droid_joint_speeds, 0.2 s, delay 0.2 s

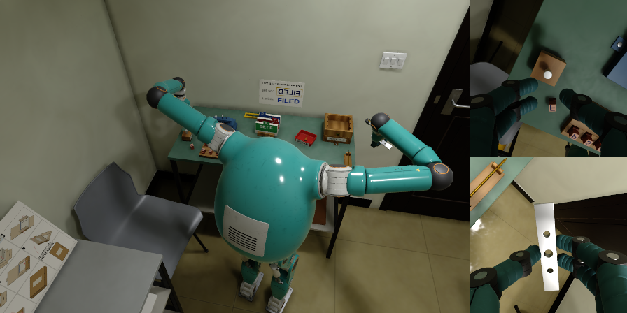R joints 70 87 -48 125 66 -79 84, 501 -322 225, 55 -11 -83, 74 -40 55, 13, tips 0 -16 145, 12 14 147, -12 15 147. L joints 73 116 -91 87 -66 66 -64, 293 657 132, -1 0 -100, 69 -72 -1, 23, tips 0 21 146, 12 -20 147, -12 -20 147. Torso joints 469. Base. Camera -775 -342 1257, 60 38 -70, 50 -86 -4

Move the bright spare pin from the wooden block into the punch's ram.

[0.00, 0.00, 0.00, 0.00, 0.00, 0.00, 0.00, 1.00, 0.000, 0.000, 0.000, 0.000, 0.000, 0.000, 0.000, 0.000, 0.000, 0.00, -0.02, 0.00, -0.02, 0.00, -0.01, 0.00, 0.82, 0.000, 0.000, 0.000, 0.000, 0.000, 0.000, 0.000, 0.000, 0.000, 0.000, 0.000, 0.000, 0.00]
